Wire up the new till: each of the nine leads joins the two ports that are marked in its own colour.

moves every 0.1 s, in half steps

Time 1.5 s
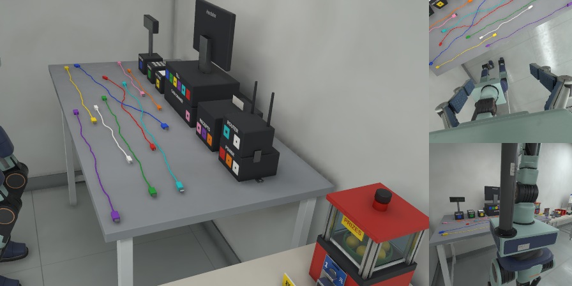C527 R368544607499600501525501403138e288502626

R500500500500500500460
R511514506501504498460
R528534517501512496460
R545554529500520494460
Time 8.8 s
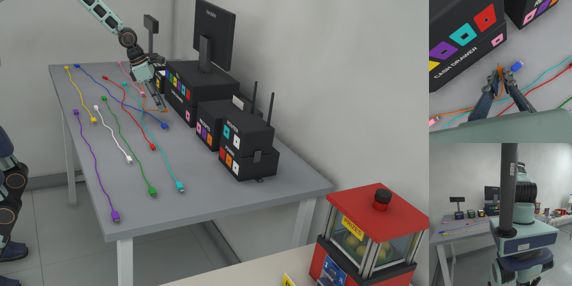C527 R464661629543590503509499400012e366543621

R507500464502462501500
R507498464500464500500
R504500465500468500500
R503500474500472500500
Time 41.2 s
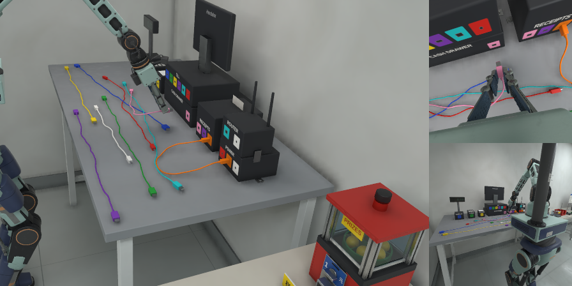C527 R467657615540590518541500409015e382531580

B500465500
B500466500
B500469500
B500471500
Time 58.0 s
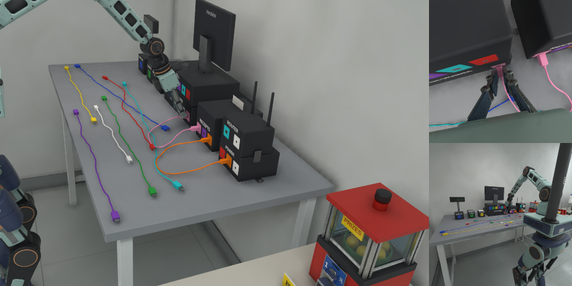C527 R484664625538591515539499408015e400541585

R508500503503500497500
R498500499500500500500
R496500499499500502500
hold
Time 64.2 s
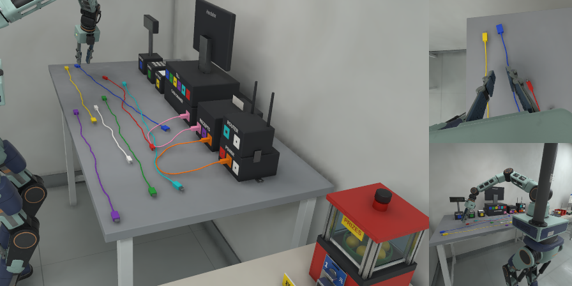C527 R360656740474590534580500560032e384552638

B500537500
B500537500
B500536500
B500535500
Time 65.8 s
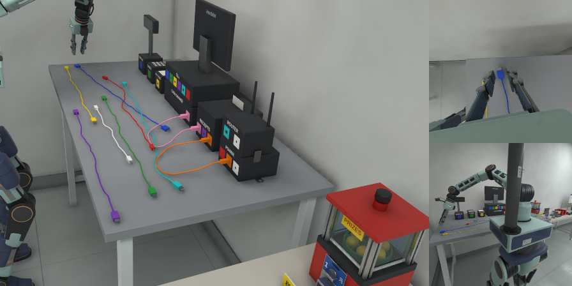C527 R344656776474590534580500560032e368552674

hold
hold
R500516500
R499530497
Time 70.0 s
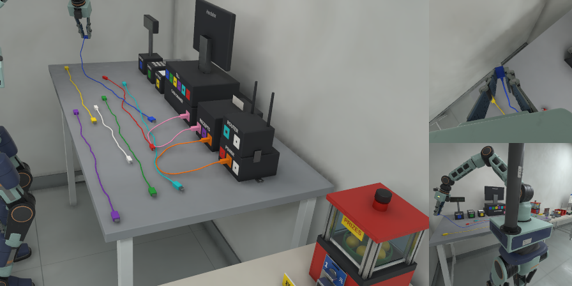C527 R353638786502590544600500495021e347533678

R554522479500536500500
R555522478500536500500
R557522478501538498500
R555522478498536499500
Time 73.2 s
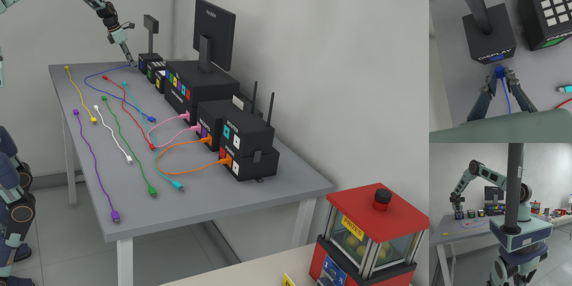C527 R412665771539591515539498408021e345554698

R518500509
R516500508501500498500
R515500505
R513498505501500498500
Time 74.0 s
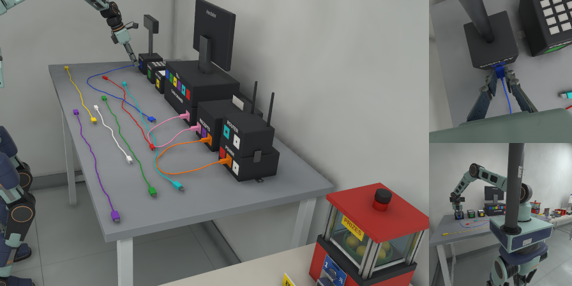C527 R416665773540591515539498408021e347558699

R526498510504500495500
R526500510503500492500
R523500508
R506498502503500497500
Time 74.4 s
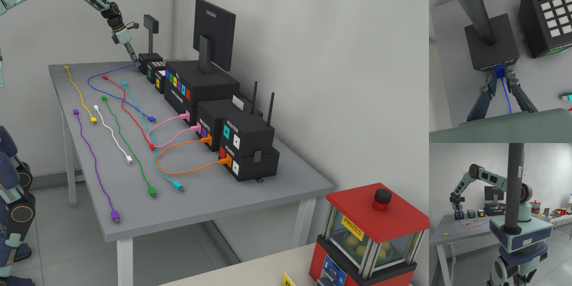C527 R417665773541590515539498408021e347559699

R499498497502500501500e507492492
R497498497499500502500
R497498497
hold
hold
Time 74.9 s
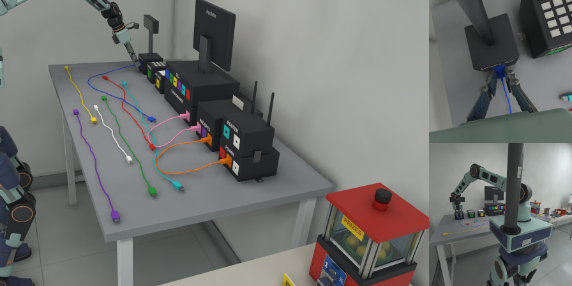C527 R417665773540590516539499408021e348558698

R497498497499500502511
hold
hold
hold
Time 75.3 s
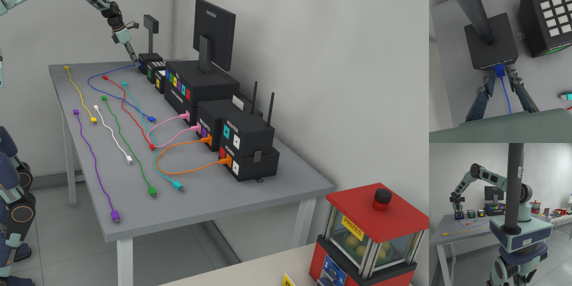C527 R416664773539591516539499408032e348557698

R494490498
R486466491500502500500
R488456468500508500500
R502466435500516500500
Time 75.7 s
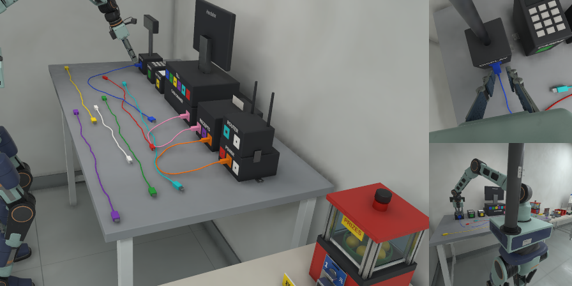C527 R415658768540590514535499406032e346551696

R520484411500524500500
R530494400500528500500
R531500396500528500500
R531500396498528499500
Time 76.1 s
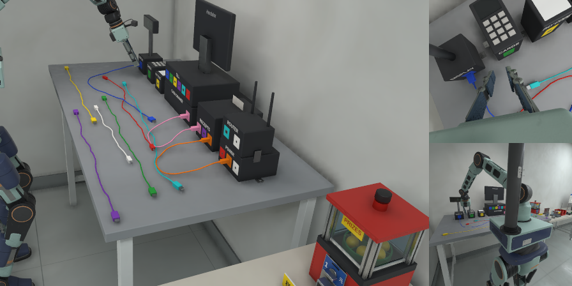C527 R421657746543590506516499401032e344541690

R532500395497530501500
R531502396499530502500
R535502393500530500500
R532500395500528500500
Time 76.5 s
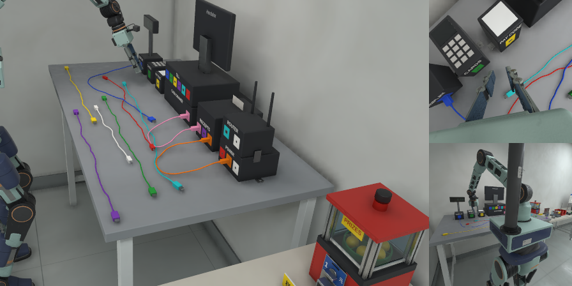C527 R428657723543590497493500400032e345537685

R532498395500528500500
R531500396498528499500
R531502396498528499500
R531500396500530500500
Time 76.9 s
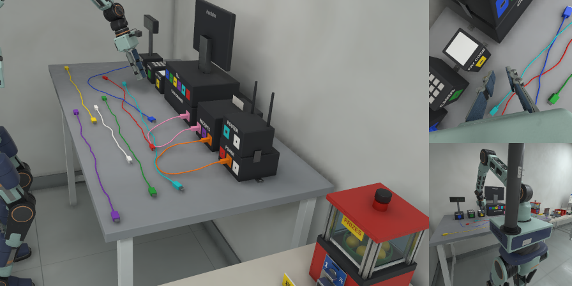C527 R434657699541590487472500404032e347534680

R532500395500530500500e525496471
R531500396500528500500
R531500396500528500500
R531500398498528499500
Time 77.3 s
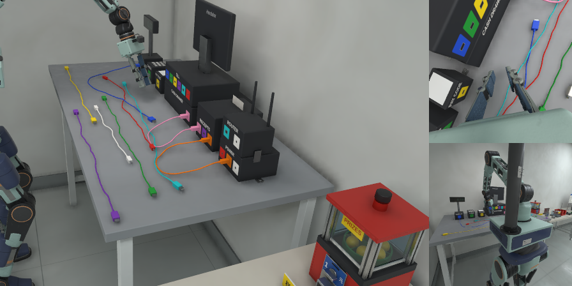C527 R441656676538590479451500413032e353533673

R532500395498530499500
R531500396500528500500
R532500395500528500500
R532500395500528500500
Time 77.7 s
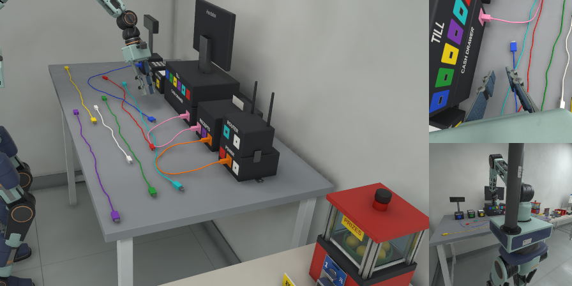C527 R448657653532590471433500426032e359535667

R530502400500528500500
R529504402498528499500
R522514421498522499500
R512528455500512500500
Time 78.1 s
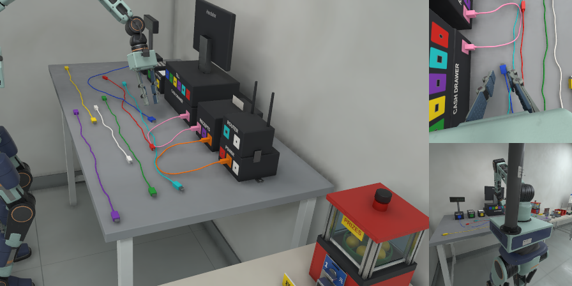C527 R454659634526590466421500439032e367540660

R504528482
R501520496
R502510501
hold
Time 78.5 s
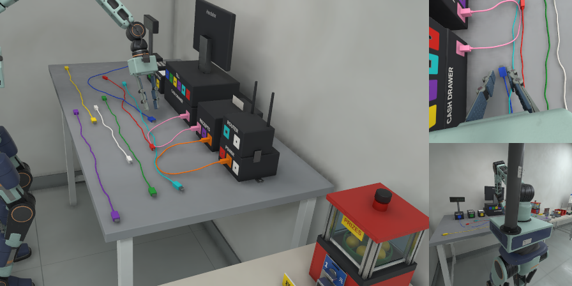C527 R454663633526590465420499440032e369543660

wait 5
R499500502
hold
hold
hold
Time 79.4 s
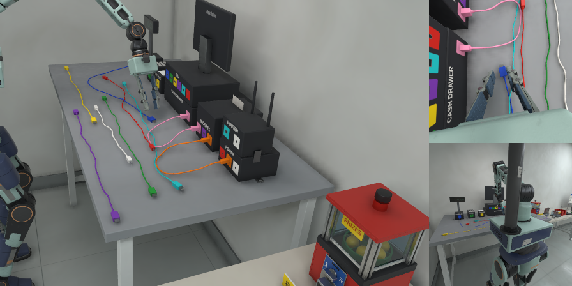C527 R454663633526590465420500440032e369543660

R497524497
R496546494
R498544495
R499528497
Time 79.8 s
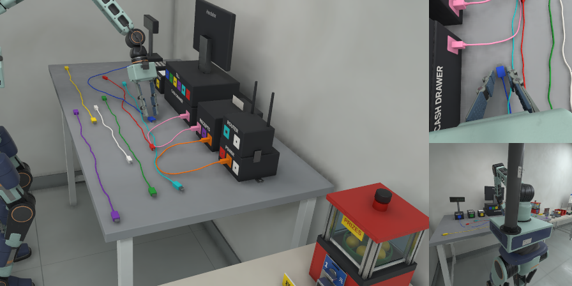C527 R453670632525590465420499440032e371547661

R500510500501500498500
hold
R500500500
hold
hold
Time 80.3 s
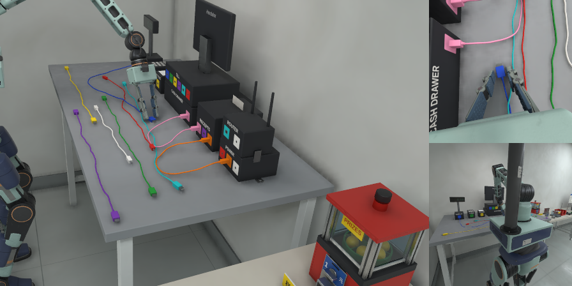C527 R453671632526590465420500440032e372548661

hold
R500500500500500500468
hold
hold
hold
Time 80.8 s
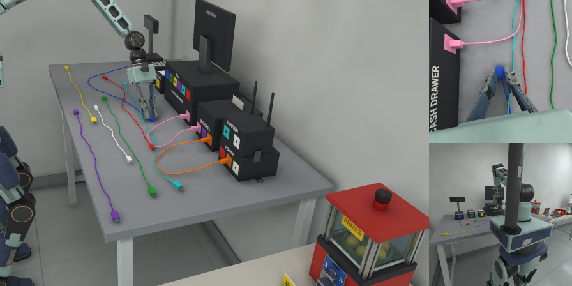C527 R453671632526590465420500440021e372548661

hold
hold
R500484500
R500460500e488472487
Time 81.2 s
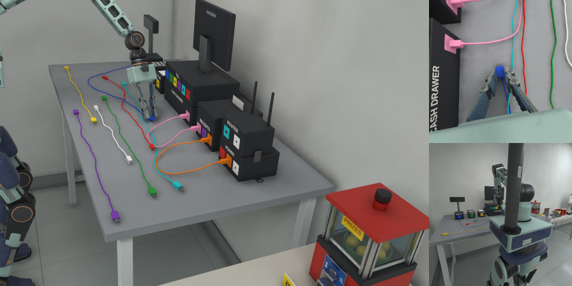C527 R453670632526590465420500440021e371547661

R497440508500494500500
R494434517500484500500
R492444529499474502500
R491464535499468502500
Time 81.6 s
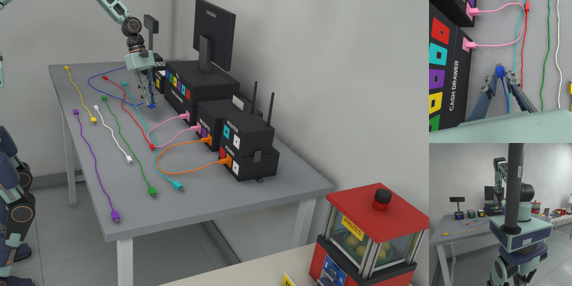C527 R452657636530590469428500431021e365537658

R490480539500464500500
R490484539500464500500
R490482539500464500500
R490482539500464500500
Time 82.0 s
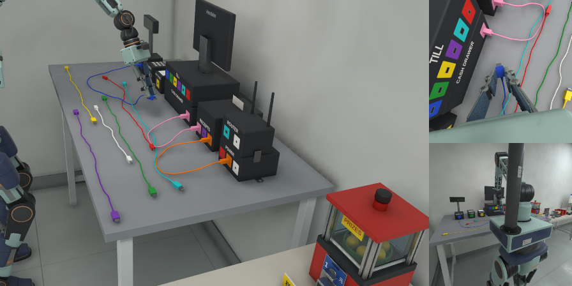C527 R450653645538590478449500414021e360530656

R490482539500464500500
R490482539499464502500
R490482539501464503500
R490482539502464501500
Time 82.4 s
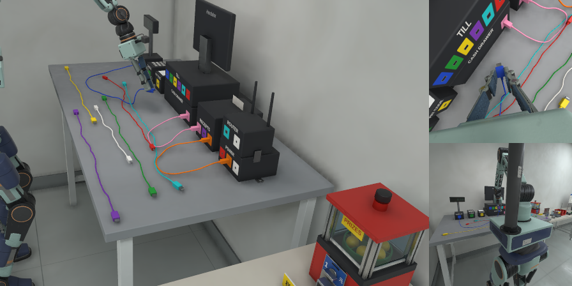C527 R448649653542590489475500403021e356525650

R488482538500464500500
R490482539500464500500
R490482539502464501500
R490482539502464501500
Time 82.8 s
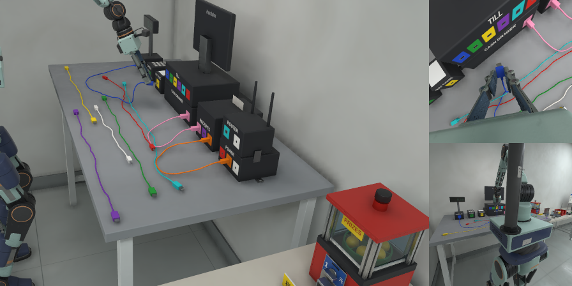C527 R446645662543590501503500400021e354521643

R488482538500464500500
R488482538500464500500
R494486540500464500500
R502492541501466503500
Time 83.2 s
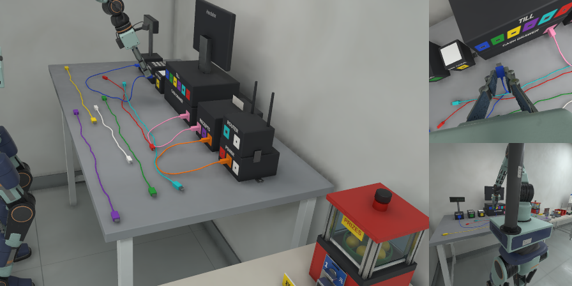C527 R443641671542590513530500405021e354520635

R514502537501476503500
R527510525500488500500
R530510517
R522506510
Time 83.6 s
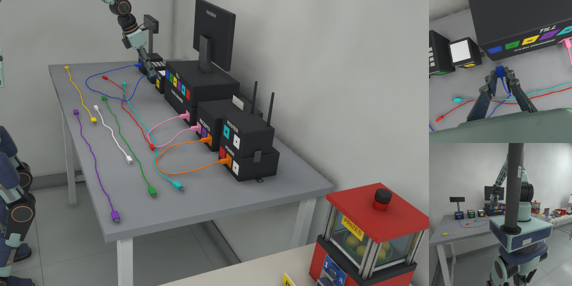C527 R448642677539590518541500409021e360525632

R511500504
R504500501
R504498501
R502500501
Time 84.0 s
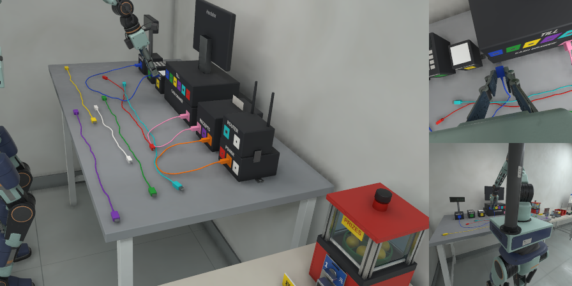C527 R450642678539590518541500409021e361526633

hold
hold
hold
hold
R511500504502500501500
